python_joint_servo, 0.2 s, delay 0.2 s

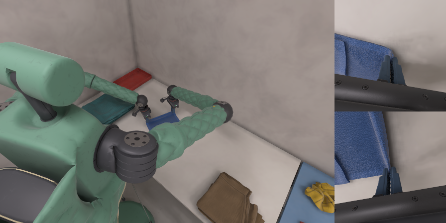R joints 70 32 -98 80 75 -72 -81, 829 -169 36, -5 -4 -100, 74 67 -7, 4. L joints 75 27 -111 100 70 -59 -147, 674 -4 37, 1 -12 -99, 73 68 -7, 4. Torso joints 862. Base. Camera -163 -420 1124, 65 20 -73, 29 -96 0
right.servo_j([1.214, 0.566, -1.708, 1.405, 1.315, -1.265, -1.406])
right.gripper.move(0.004)
left.servo_j([1.301, 0.475, -1.935, 1.748, 1.216, -1.028, -2.569])
left.gripper.move(0.004)
torso.move(0.862)
base.move(0.000, 0.000, 0.000)

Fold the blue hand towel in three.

right.servo_j([1.237, 0.650, -1.688, 1.532, 1.299, -1.262, -1.369])
right.gripper.move(0.000)
left.servo_j([1.343, 0.461, -1.936, 1.834, 1.163, -1.092, -2.462])
left.gripper.move(0.000)
